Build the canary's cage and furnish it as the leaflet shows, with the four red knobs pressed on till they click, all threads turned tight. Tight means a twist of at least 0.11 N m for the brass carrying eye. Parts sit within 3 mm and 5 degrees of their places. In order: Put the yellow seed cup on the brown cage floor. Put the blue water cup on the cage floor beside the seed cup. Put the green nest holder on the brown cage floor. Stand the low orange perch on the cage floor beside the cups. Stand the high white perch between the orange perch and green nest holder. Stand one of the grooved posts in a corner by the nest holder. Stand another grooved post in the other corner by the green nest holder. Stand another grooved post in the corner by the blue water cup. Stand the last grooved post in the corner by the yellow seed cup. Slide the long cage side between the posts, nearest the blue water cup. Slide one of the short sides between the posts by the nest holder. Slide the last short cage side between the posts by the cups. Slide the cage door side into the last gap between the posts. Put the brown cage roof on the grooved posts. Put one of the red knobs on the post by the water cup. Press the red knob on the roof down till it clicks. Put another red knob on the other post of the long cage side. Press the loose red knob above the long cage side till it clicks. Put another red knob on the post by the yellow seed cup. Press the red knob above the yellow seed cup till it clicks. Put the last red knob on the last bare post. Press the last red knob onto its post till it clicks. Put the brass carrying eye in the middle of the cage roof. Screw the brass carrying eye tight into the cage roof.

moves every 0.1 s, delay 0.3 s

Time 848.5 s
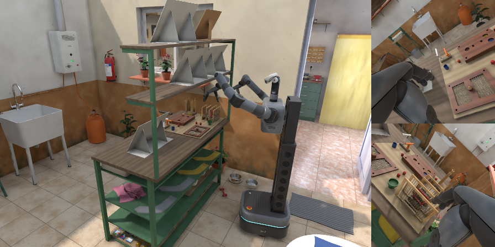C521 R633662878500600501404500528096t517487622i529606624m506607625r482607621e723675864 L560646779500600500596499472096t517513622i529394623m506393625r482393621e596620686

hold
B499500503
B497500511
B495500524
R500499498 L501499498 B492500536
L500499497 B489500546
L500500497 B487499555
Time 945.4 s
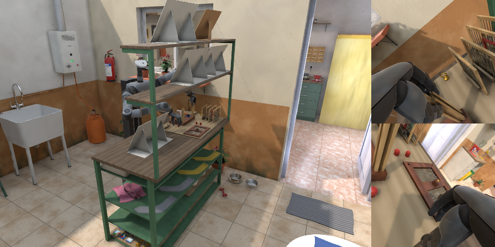C521 R480712801500600499600500501037t517520624i526573625m506573625r487540567e368681785 L524691896501600500450501413016t517469623i525436624m506436624r487458557e484611951

hold
Lt501492498i500504499m500504499
Lt500501500i500501500m500501500
L500500500i500499500m500499500
L500499500t500501500i500498500m500498500
L500492500t500501500i500497500m500497500
L500482500t500502500i500497500m500497500
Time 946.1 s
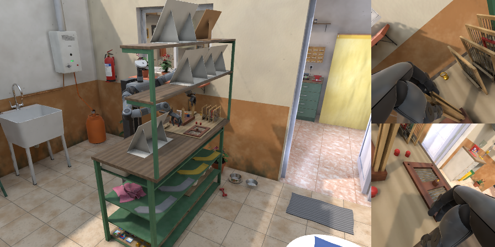C521 R480712801500600499600500501037t517520624i526573625m506573625r487540567e368681785 L524691896501600500450501413019t516471623i525436624m506436625r487458557e484611951

L500474500t500506500i500495500m500495500r500501503
L499470501r500502506
L499474504r500502506
L498481509r500501506
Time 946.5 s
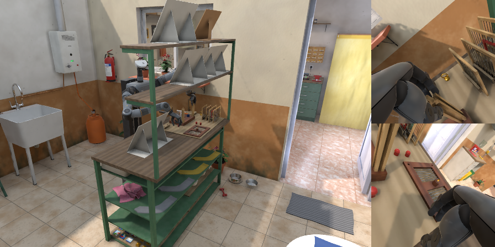C521 R480712801500600499600500501037t517520624i526573625m506573625r487540567e368681785 L524684896501600500450501413025t516473623i525432624m506432625r487458558e483609953

L497488520
L495492532r500500503e488497530
L493496543
L491499550
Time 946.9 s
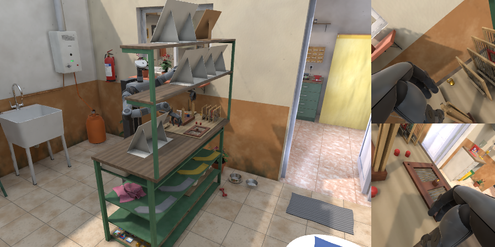C521 R480712801500600499600500501037t517520624i526573625m506573625r487540567e368681785 L524676899501600500450501414031t516477623i526429625m506429625r487460565e480606959

L490502552500499501500
L490504551
L491505550
L492504547
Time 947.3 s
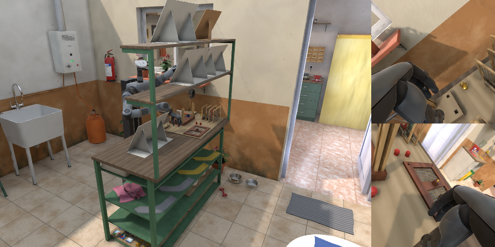C521 R480712801500600499600500501037t517520624i526573625m506573625r487540567e368681785 L520675921501600499450500413032t516477623i526429625m506429625r487460567e472610979

L492504541
L493504533501499500500
L496504523
L498504515
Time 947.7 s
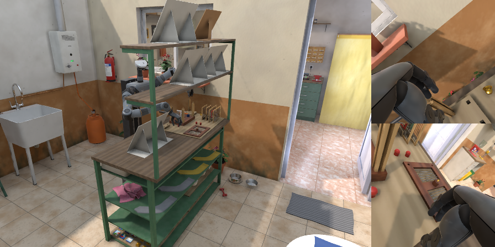C521 R480712801500600499600500501037t517520624i526573625m506573625r487540567e369681785 L517676940500600499450499413032t516477623i526429625m506429625r487460567e460620997

L499502507
hold
hold
L499507500
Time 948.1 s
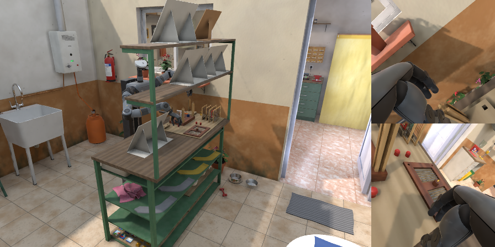C521 R480712801500600499600500501037t517520624i526573625m506573625r487540567e368681785 L515678949500600500451500413032t516477623i526429625m506429625r487460567e455625999

L499514500500500501500
L500518499
L500519499
L500519500
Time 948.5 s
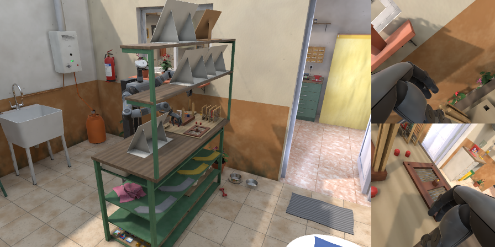C521 R480712801500600499600500501037t517520624i526573625m506573625r487540567e368681785 L515680949500600500451500413032t516477623i526429625m506429625r487460567e455625999

L499519500t500498500i500502500m500503500
L499516500t500493500i499508500m500509500
L499512500t500489500i499511500m500511500
L500507500t501499500i500501500m500501500
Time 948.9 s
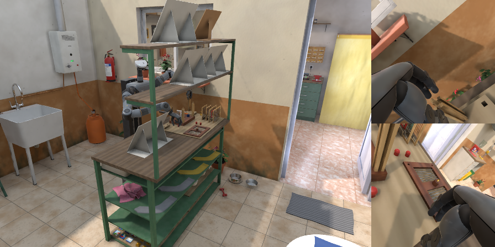C521 R480712801500600499600500501037t517520624i526573625m506573625r487540567e368681785 L515689949499600500451500413032t516477623i526429625m506429625r487460567e457624999

Lt501493498i500502499m500502498r500500499
Lt502486496i500505498m500506497r500500497
Lt502482494i499509497m500509496
Lr500500497
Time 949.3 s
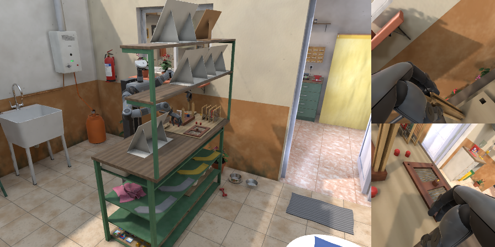C521 R480712801500600499600500501037t517520624i526573625m506573625r487540567e368681785 L515693949499600500451500413020t517472623i525435625m506436625r487460567e457624999

L500498500t501484495i499509497m500509496r500500497
L500492500m500509497r500500497
L500485500r500500497
L499480499r500500497
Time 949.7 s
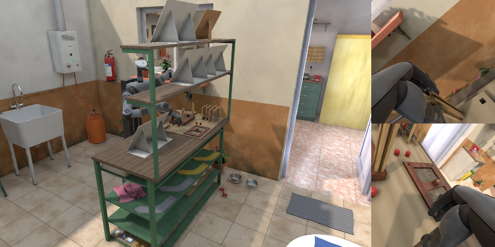C521 R480712801500600499600500501037t517520624i526573625m506573625r487540567e369681785 L515693949499600500451500413016t517469622i525436624m506437624r487460563e457624999

L498479498
L495482492r500499498
L491488485
L486493475
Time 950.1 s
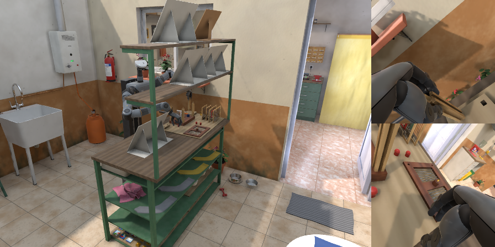C521 R480712801500600499600500501037t517520624i526573625m506573625r487540567e369681785 L515685949499600500451500413016t517469623i525436624m506437624r487460559e456624999

L481496467r500499499
L478498462
L476500461
L476501461r500499499e522480469
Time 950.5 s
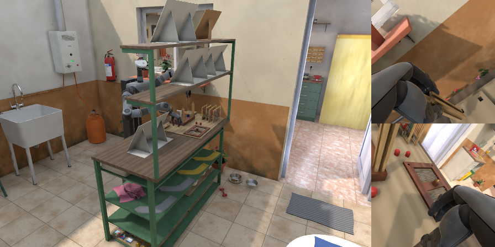C521 R480712802500600499600500501037t517520624i526573625m506573625r487540567e369681785 L510681941500600500451500413016t517469623i525436624m506437624r487459558e461620996

L478500464e519479467
L481500470
L485501476
L489502483
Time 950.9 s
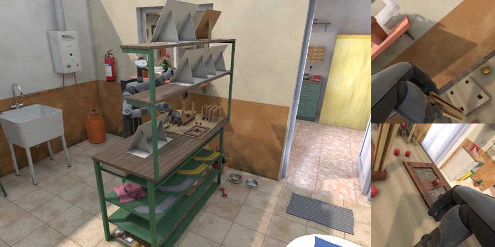C521 R480712801500600499600500501037t517520624i526573625m506573625r487540567e369681785 L499681924500600501451500413016t517469623i525436624m506437624r486458557e471612983

L493503489
L497502495
hold
hold
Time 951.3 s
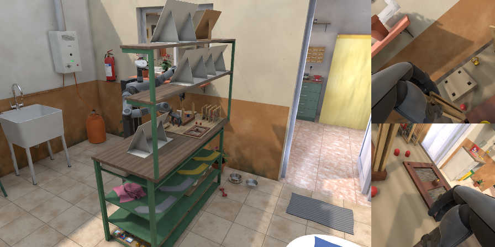C521 R480712801500600499600500501037t517520624i526573625m506573625r487540567e368681785 L493682914500600501451500413016t517469623i525436624m506437624r486457556e475609974

hold
L500501500500501501500
L501503500501502501500
L501504501501502501500
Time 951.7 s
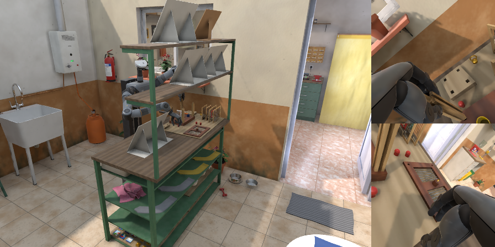C521 R480712801500600499600500501037t517520624i526573625m506573625r487540567e368681785 L493682913499600500451500413016t517469623i525436624m506437624r486457556e475609974

L500505500501502501500
L500505500
L500505500
L500505500
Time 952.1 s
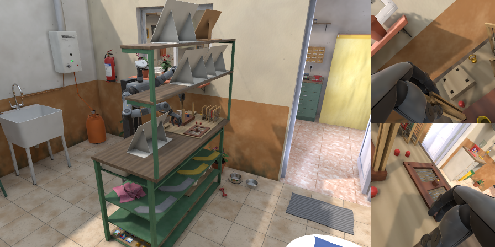C521 R480712801500600499600500501037t517520624i526573625m506573625r487540567e368681785 L493684914498600502448500414016t517469623i525436624m506437624r486457556e475609974

L500505500
L500505500
L499505500
L499505500
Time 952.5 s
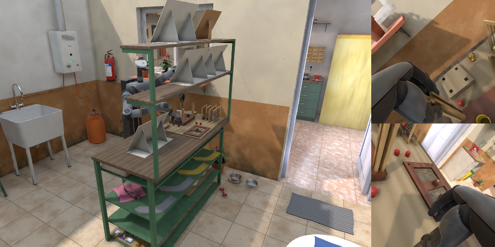C521 R480712801500600499600500501037t517520624i526573625m506573625r487540567e368681785 L493686914498600502448500414016t517469623i525436624m506437624r486457556e476609973

L500505500
L500505500
L500505501
L500505501
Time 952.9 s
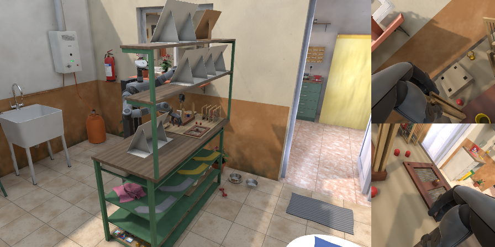C521 R480712801500600499600500501037t517520624i526573625m506573625r487540567e368681785 L493689914498600502448500414016t517469623i525436624m506437624r486457556e477610972

L500505500
hold
hold
hold
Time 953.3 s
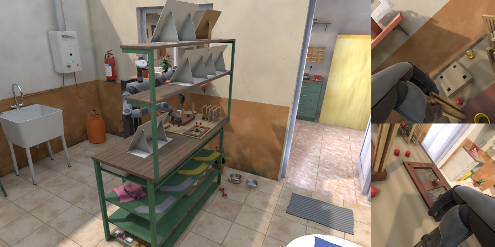C521 R480712801500600499600500501037t517520624i526573625m506573625r487540567e368681785 L493691914498600502448500414016t517469623i525436624m506437624r486457556e477611972

Lt500488497i500506499m500507498
L500500500t500496499i500502499m500502499
Lt500501500i500499500m500499500
L500499500t500501500m500499500
L500491500t500502500i500498500m500498500
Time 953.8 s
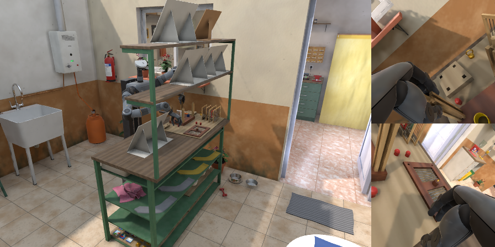C521 R480712801500600499600500501037t517520624i526573625m506573625r487540567e368681785 L493691914498600502448500414017t516470623i525436624m506437624r486457556e477611972

L500482500t500502500i500497500m500498500
L499475500t500504500i500496500m500496500
L500471500m500495500r500501502
L503471499500501500500t501504500r500501505e492492505
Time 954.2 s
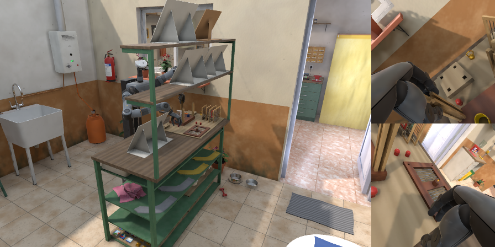C521 R480712801500600499600500501037t517520624i526573625m506573625r487540567e368681785 L493686914498600502448500414023t516472623i525433624m506434624r486457556e476610973

L508475496500503500500i500498500r500503506
L516480492501507501500r500502506
L524484489502511502500t500498501i500501501m500503500r500501506
L530490487503514502500t500496501i500503501m500505500
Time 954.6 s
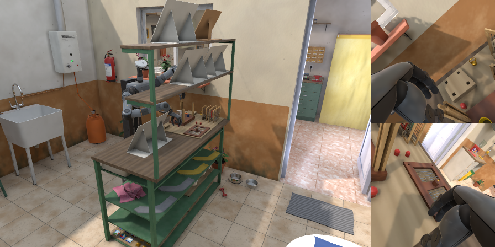C521 R480712801500600499600500501037t517520624i526573625m506573625r487540567e368681785 L495675913498600501446500416030t517476623i526430624m506429624r487459561e473607975

L534494487503517501500i500504500
L536498487503518501500t500495500i499506500m500505500
L537502487503518501500t500497499i500503499m500501499
L537505487503518501500t500491498i500505499m500504499r500500498e505499488
